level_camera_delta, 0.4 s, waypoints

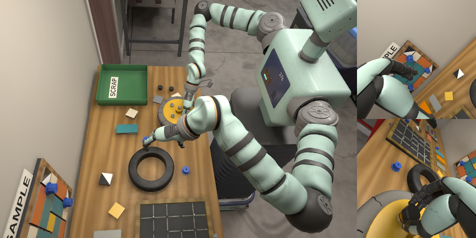R 120 891 647, 1 100 1, -33 1 -94, 21, tips 11 23 104, 20 57 105, 5 57 105. L 14 588 305, 0 100 0, 100 0 7, 81, tips 13 10 103, 20 -89 104, 5 -89 105. Base. Camera 1898, 7 83 56, 100 -9 0

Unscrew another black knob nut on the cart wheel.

R498499499499443500485t503510497i499493498m500492497 L501500498500500500500 B500500500
